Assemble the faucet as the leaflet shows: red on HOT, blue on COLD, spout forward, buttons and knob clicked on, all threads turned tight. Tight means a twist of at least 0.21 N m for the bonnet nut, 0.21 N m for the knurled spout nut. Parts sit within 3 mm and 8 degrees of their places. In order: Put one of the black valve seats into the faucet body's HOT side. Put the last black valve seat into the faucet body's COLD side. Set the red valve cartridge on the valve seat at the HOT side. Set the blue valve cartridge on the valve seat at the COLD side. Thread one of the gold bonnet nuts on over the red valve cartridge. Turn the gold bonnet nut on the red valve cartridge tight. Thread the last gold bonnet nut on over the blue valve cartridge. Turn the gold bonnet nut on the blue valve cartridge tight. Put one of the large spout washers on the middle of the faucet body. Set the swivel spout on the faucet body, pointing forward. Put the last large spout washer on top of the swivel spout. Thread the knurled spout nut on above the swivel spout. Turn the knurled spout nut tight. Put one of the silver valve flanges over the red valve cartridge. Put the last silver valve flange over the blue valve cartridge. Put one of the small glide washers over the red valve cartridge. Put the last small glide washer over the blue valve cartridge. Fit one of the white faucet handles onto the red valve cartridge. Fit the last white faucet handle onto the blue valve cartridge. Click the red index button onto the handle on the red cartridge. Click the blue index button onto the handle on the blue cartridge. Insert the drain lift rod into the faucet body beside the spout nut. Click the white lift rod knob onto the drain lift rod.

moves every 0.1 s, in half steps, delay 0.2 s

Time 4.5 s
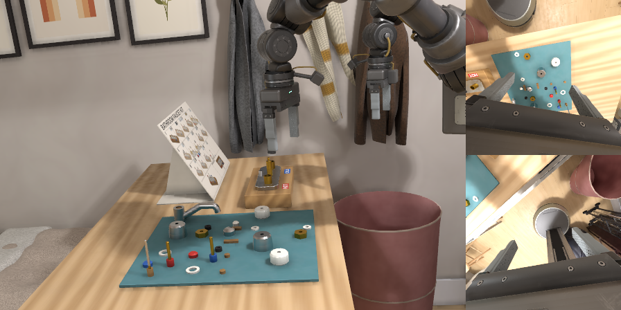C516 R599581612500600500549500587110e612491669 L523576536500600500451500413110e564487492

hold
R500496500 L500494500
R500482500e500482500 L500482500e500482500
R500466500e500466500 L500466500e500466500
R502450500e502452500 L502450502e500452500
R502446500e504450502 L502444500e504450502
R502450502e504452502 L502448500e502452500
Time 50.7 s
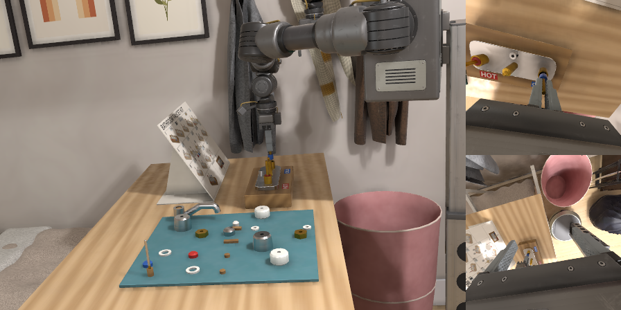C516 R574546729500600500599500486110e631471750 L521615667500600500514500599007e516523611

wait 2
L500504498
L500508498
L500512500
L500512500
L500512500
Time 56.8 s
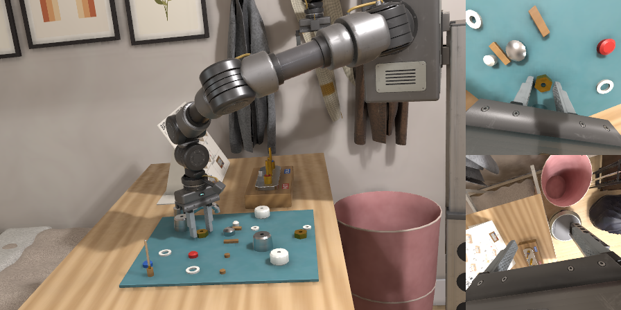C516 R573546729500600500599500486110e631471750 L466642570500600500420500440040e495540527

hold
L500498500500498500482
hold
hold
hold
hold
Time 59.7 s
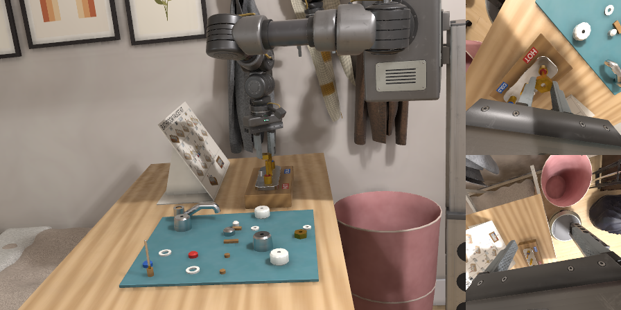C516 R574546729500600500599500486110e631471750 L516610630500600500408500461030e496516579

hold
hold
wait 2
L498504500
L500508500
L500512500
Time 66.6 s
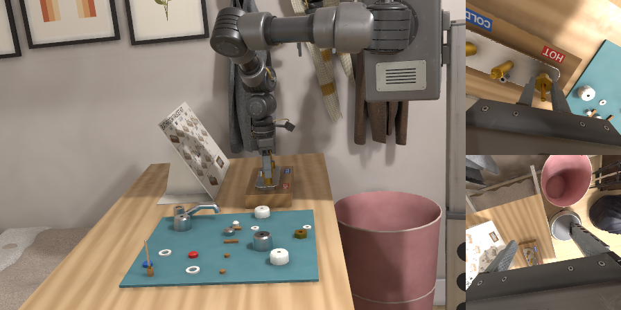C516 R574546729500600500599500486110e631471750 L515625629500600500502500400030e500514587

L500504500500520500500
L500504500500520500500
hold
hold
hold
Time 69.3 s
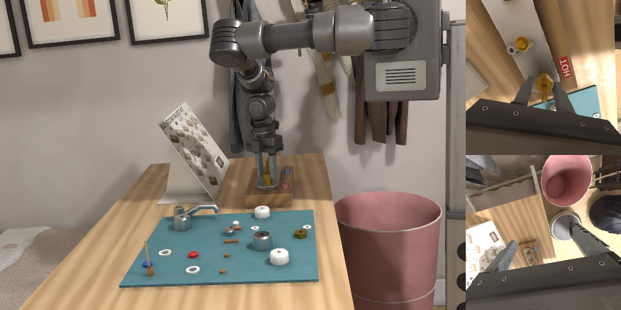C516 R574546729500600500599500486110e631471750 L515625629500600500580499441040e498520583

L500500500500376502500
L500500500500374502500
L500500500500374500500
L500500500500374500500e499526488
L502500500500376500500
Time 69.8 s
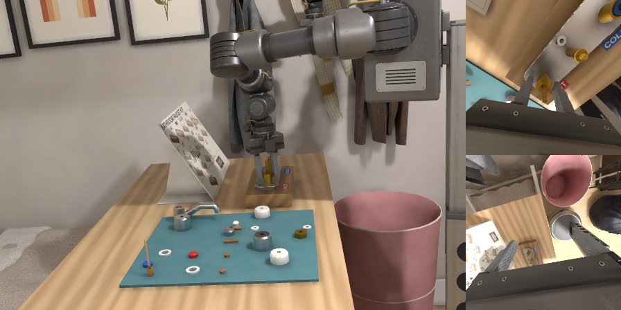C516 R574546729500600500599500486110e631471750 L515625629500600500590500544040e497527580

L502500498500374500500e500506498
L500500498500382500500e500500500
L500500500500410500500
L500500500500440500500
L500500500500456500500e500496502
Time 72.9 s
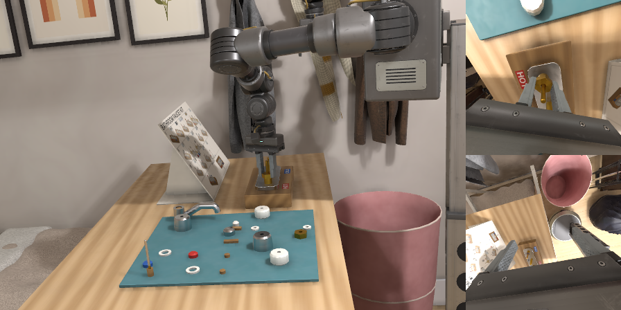C516 R574546729500600500599500486110e631471750 L516625629500600500424500565030e497524581

L498500500500540500500
L498500500500540500500
L498500500500548500500
L498500500500574500500
L498500500500602500500e505472516
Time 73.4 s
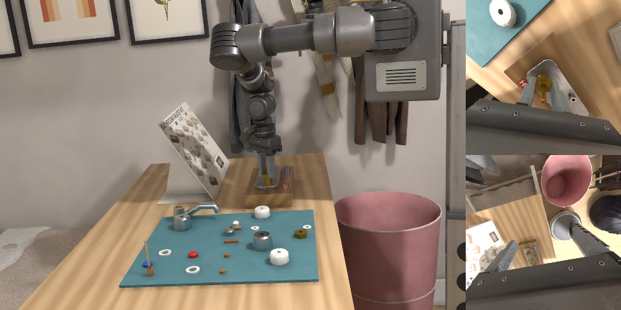C516 R574546729500600500599500486110e631471750 L516625629500600500453500588030e497521582

L498500500500616500500
L498500500500620500500e503480510
L498500500500620500500e502494504
L498500500500620500500e500502500
L498500498500620500500
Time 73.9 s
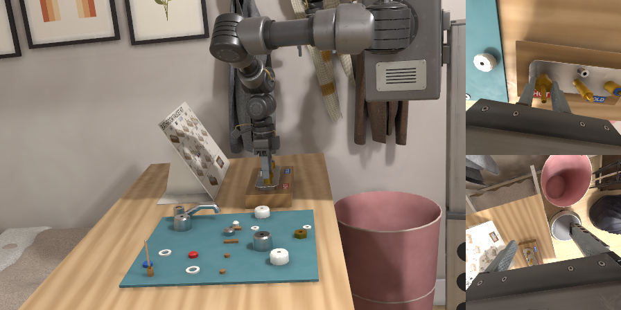C516 R574546729500600500599500486110e631471750 L516625629500600500535500594030e498517585

L498500498500620500500e498500498
L498500498500620500500e498498498
L498500498500612500500
L498500498500588500500e498496500
L498500498500560500500e494510492
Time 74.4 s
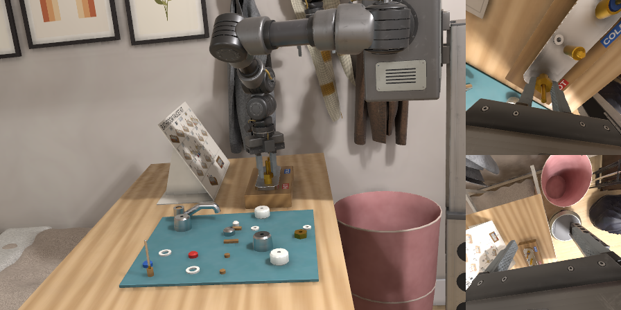C516 R574546729500600500599500486110e631471750 L516625629500600500598500519030e498517585

L498500498500542500500
L498500498500538500500
L498500498500538500500
L498500498500546500500
L498500498500572500500e496502496
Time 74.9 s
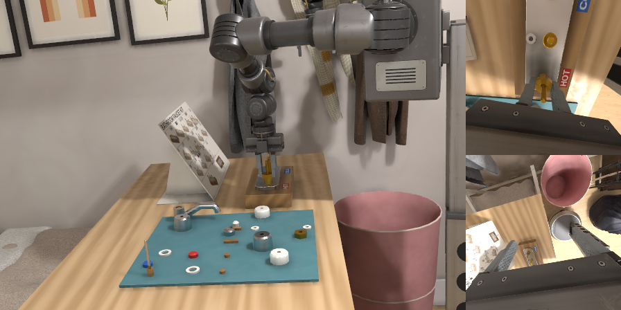C516 R574546729500600500599500486110e631471750 L516625629500600500595500468030e499517585

L498500498500600500500e498506496
L498500498500616500500e498506496
L498500498500618500500
L498500498500618500500
L498500500500614500500
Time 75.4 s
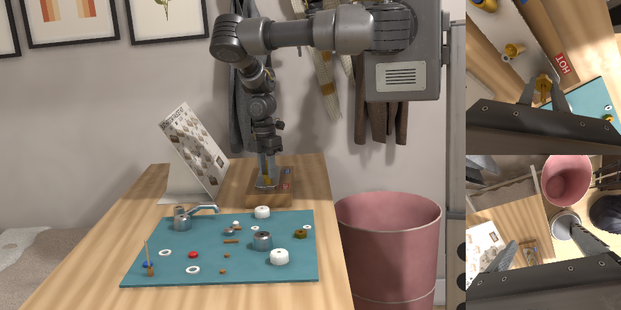C516 R574546729500600500599500486110e631471750 L516626629500600500541500409030e499517585

L498500500500594500500
L498500500500570500500
L498500500500536500500
hold
hold
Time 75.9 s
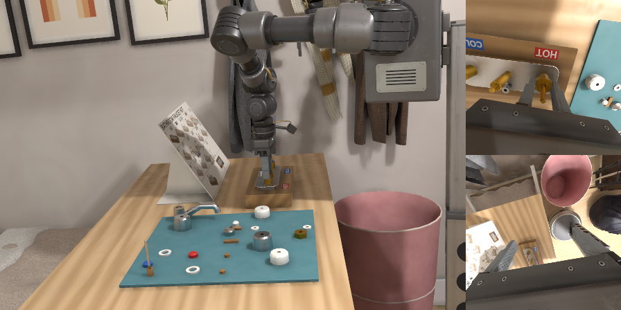C516 R574546729500600500599500486110e631471750 L516626629500600500473500404030e500513588

L498500500500500500510
hold
hold
hold
hold
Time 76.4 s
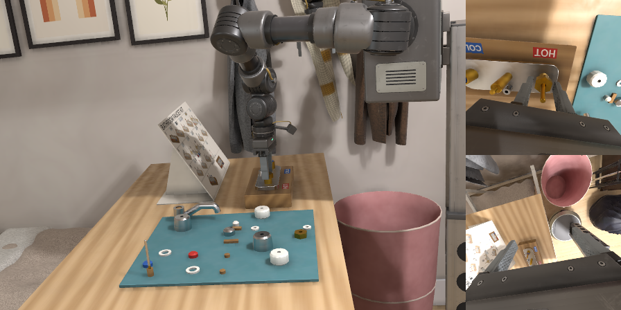C516 R574546729500600500599500486110e631471750 L515626629500600500471500404040e500512588

L502500498500482500500
L500500498500456500500
L500500500500426500500
L500498500500398500500
L500500500500380500500
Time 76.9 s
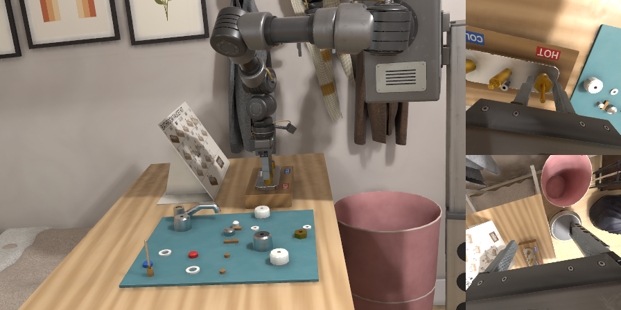C516 R574546729500600500599500486110e631471750 L515626629500600500498500400040e499514587

L500500500500374500500e491526484
L500500500500374500500
L500500500500376500500
L500500500500374500500
L500500498500374500500
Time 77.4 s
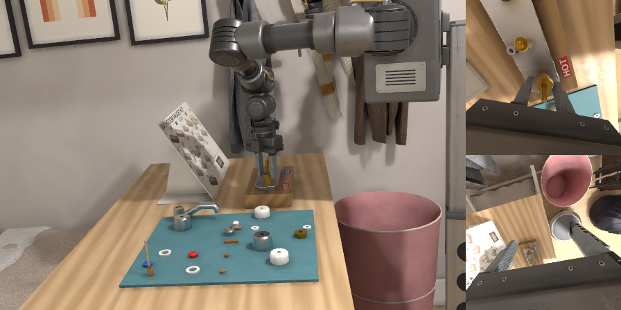C516 R574546729500600500599500486110e631471750 L515625629500600500586500449040e497521583

L502500500500374500500
L500500500500374502500e499524490
L500500500500374500500
L500500500500376500500
L500502498500376500500
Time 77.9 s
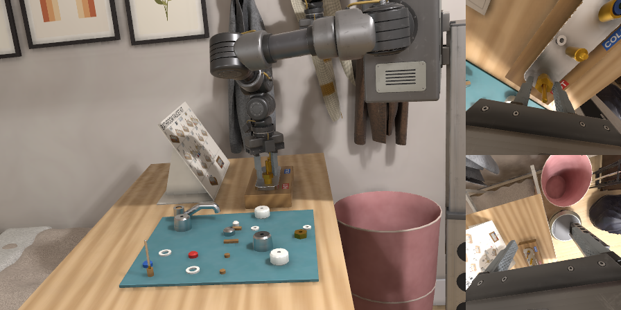C516 R573546729500600500599500486110e631471750 L515625629500600500585500553040e496528579

L500500500500376500500e500506498
L500500500500374500500e502498506
L502500500498374500500e502494506
L502500500498374500500e500498500
L500498500500374500500e500502500
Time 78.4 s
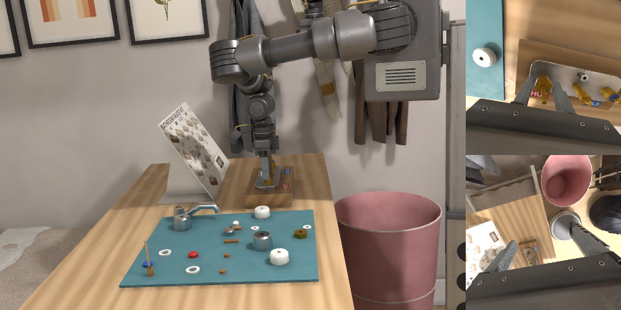C516 R573546729500600500599500486110e631471750 L515626629500600500504500600040e496531578

L500500500500374500500e500496502
L500500498500374500500
L500500500500376500500e500498500
L500500498500376500500e500500500
L500500500500392500500
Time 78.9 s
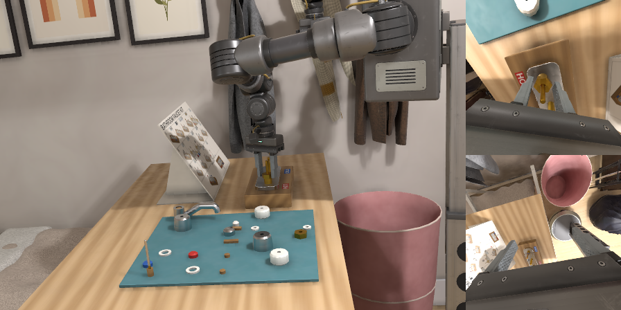C516 R573546729500600500599500486110e631471750 L515626629500600500413500550040e496531578

L500500500500412500482e500498500
L500500500500446500500e500488504
L500498500500476500500
hold
hold
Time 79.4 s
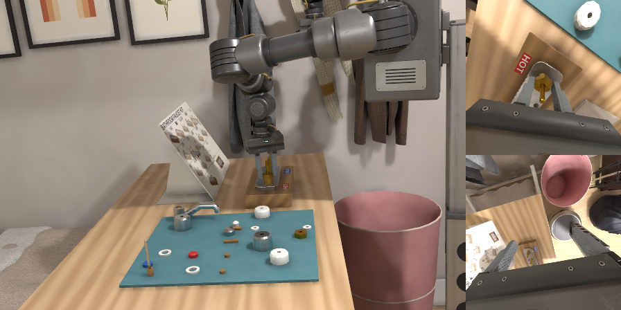C516 R574546729500600500599500486110e631471750 L516626629500600500402500478030e497530578

L498500500500516500500
L498500500500542500500
L498500500500576500500e501480510
L498500500500604500500
L498500500500620500500
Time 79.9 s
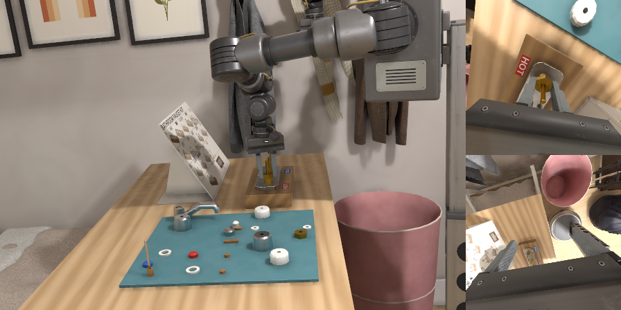C516 R574546729500600500599500486110e631471750 L516626629500600500400500495030e497530579

L498500500500626500500e503470514
L498500500500626500500
L498500500500628500500
L498500500500628500500e507468518
L498500500500628500500
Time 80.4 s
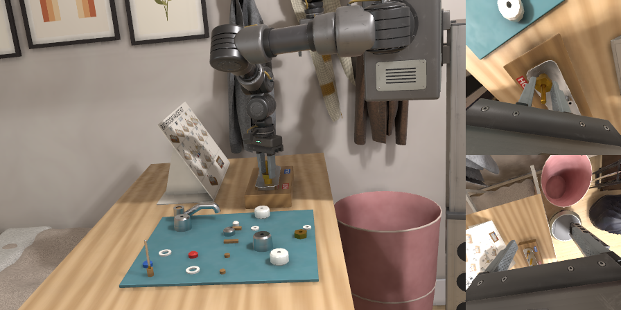C516 R574546729500600500599500486110e631471750 L516626629500600500454500589030e497522582

L498500500500628500500
L498500500500628500500e502488506
L498500500500626500500e500496502
L498500500500626500500e498502498
L498500500500626500500
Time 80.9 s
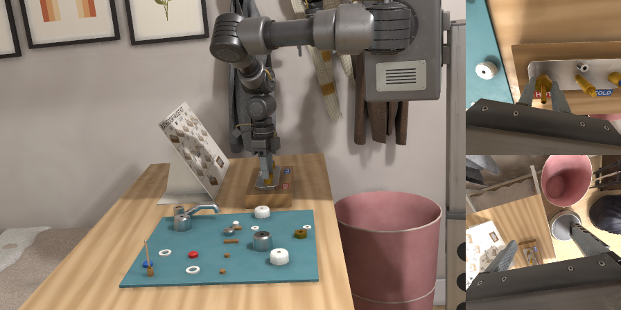C516 R574546729500600500599500486110e631471750 L516626629500600500557500582030e499517585

L498500500500626500500e498500498
L498500500500628500500e498500498
L498500500500626500500e496502496
L498500500500624500500e498496500
L498500500500626500500e498500498
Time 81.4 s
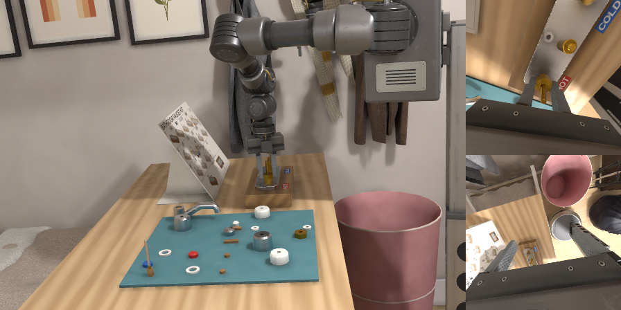C516 R574546729500600500599500486110e631471750 L516626629500600500599500487030e499517586

L498500500500626500500e498498498
L498500500500624500500e498498498
L498500500500624500500
L498500500500626500500
L498500500500612500500
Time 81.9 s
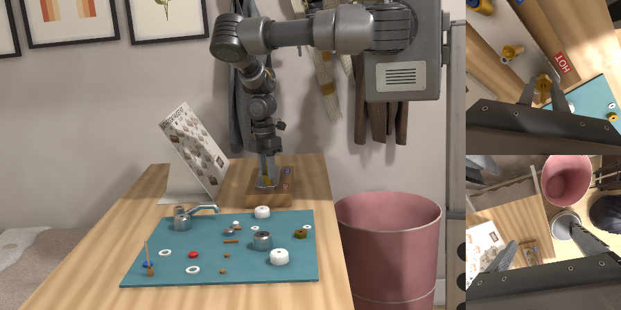C516 R574546729500600500599500486110e631471750 L516626629500600500536500407030e499516586

L498500500500586500500
L498500500500554500500
L498500500500524500500
hold
hold
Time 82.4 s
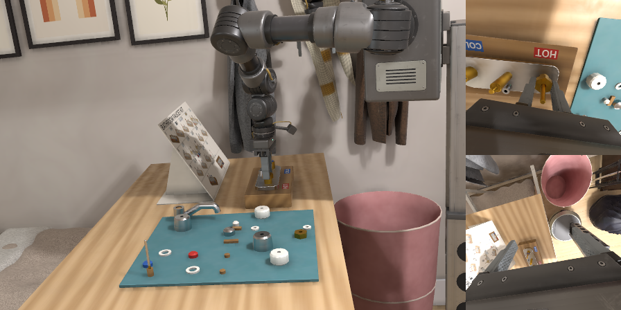C516 R574546729500600500599500486110e631471750 L516626629500600500472500404030e500513588

L498500500500500500510
hold
hold
L500500498
L500500498500494500500
L500500498500472500500
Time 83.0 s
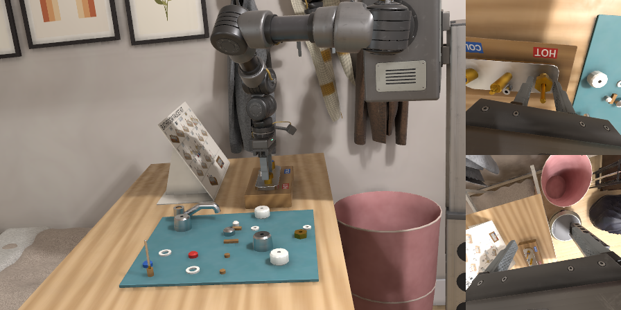C516 R574546729500600500599500486110e631471750 L515626630500600500471500404040e500512589

L502500500500444500500
L500500500500414500500
L500500500500392500500
L500500500500382500500
L500500500500380500500
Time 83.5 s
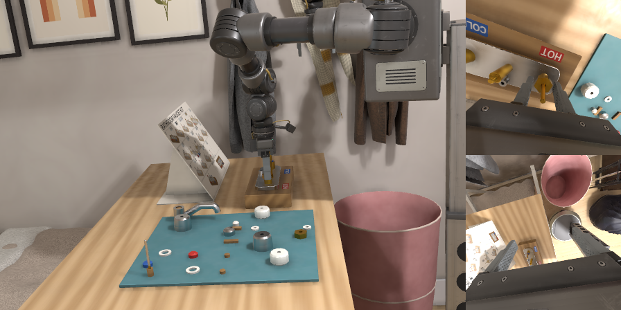C516 R574546729500600500599500486110e631471750 L515626629500600500506500400040e499515587

L500500500500380500500
L502500500500380500500
L500500498500380500500e497524490
L500500498500380500500
L500500500500380500500
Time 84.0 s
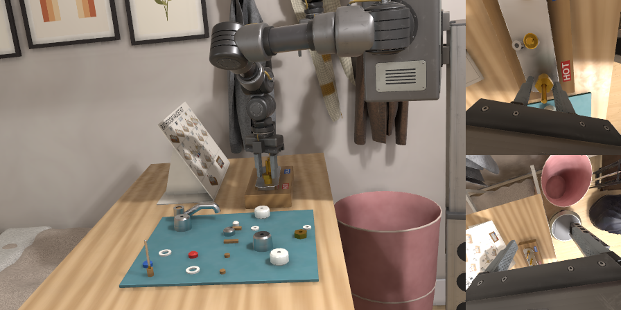C516 R574546729500600500599500486110e631471750 L515626630500600500589500454040e497522582

L502500500500380500500
L500500500500380500500
L500500500500380500500
L500500500500380500500
L500500498500380500500e500504500
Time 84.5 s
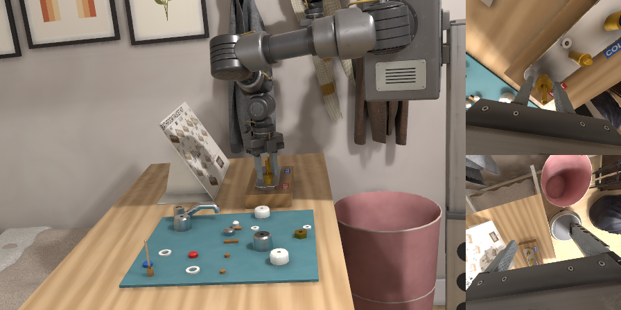C516 R574546729500600500599500486110e631471750 L515626629500600500579500562040e497530578

L500500498498380500500e500496502
L500500500498380500500e500496502
L500500500500382500500e500500500
L500500500500386500500
L500500500500404500500e500500500
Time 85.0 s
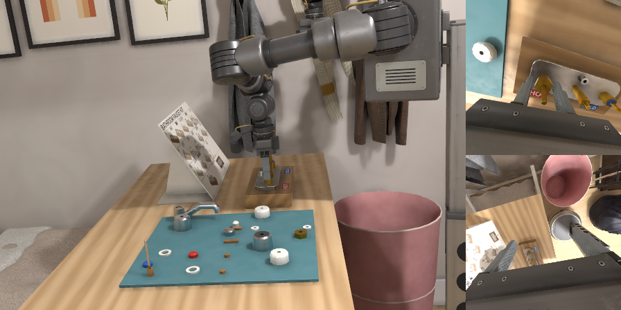C516 R574546729500600500599500486110e631471750 L515626629501600500497500600040e496532578

L502500500500430500482e501486510
L500498500500464500500
L500498500500488500500
hold
hold
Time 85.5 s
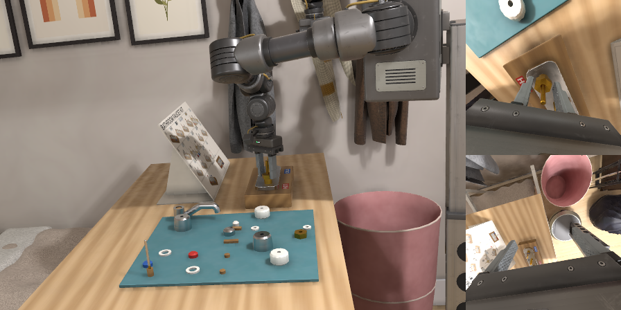C516 R573546729500600500599500486110e631471750 L515626629500600500432500573033e497530578

hold
L500500500500506500500
L500500500500528500500
L500500500500556500500
L500500500500588500500
L500500500500610500500e503472516
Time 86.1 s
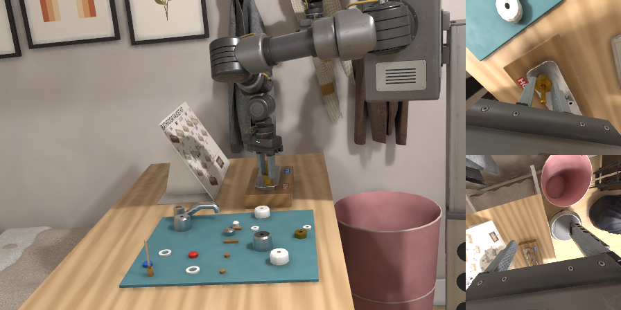C516 R574546729500600500599500486110e631471750 L515626629500600500441500581030e496530578

L500500500500622500500
L500500500500624500500
L500500500500624500500
L500500498500624500500
L500500498500624500500e505470518
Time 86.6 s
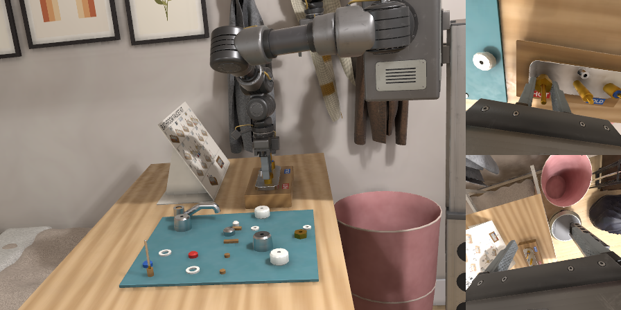C516 R574546729500600500599500486110e631471750 L515626630500600500532500595030e497524581

L500500498500624500500
L500500498500622500500
L498500498500616500500e500490504
L498500498500598500500
L498500498500576500500e496502496
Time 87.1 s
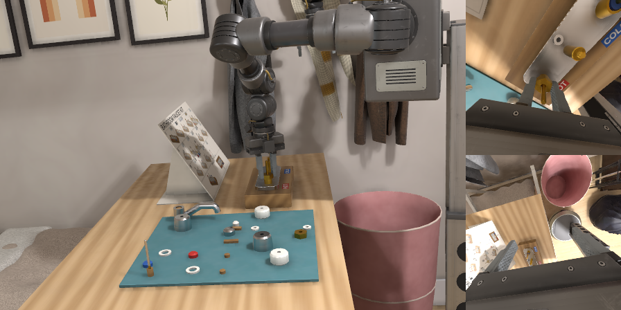C516 R574546729500600500599500486110e631471750 L516626630500600500598500518030e499517586

L498500498500556500500e494510492
L498500498500544500500
L498500498500536500500
L498500498500532500500
L498500498500528500500
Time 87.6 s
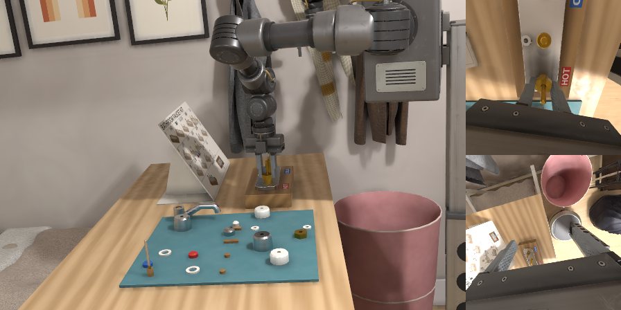C516 R574546729500600500599500486110e631471750 L516626630500600500593500462030e498518585

L498500498500526500500
L498500498500524500500
L498500498500524500500e498506496
L498500498500524500500e495514490
L498500498500524500500
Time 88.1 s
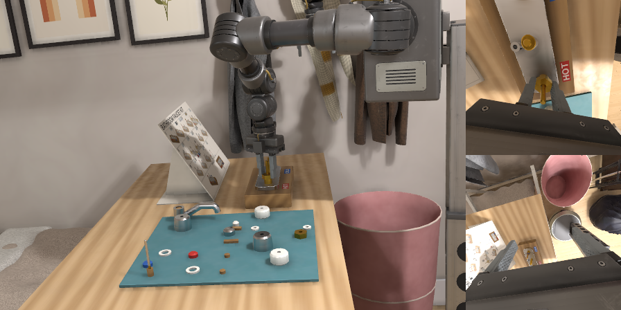C516 R574546729500600500599500486110e631471750 L516626630500600500580500440030e499517586

L498500498500524500500
L498500498500524500500
L496500498500524500500
L496500498500524500500
L496500498500520500500
